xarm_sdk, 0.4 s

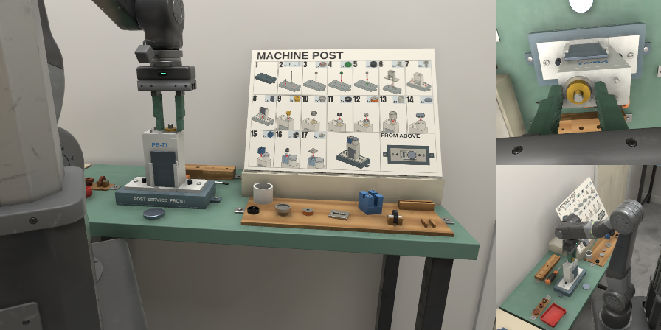R 265 -248 171, 0 0 -100, 52 85 0, 33. Camera -490 -96 303, 88 -39 -28, -40 -91 -1
arm.set_servo_cartesian([265.0, -247.6, 170.6, -180.0, 0.0, 148.5])
arm.set_gripper_position(257)

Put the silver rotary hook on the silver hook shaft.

arm.set_servo_cartesian([264.1, -248.3, 189.1, -179.9, 0.0, 148.5])
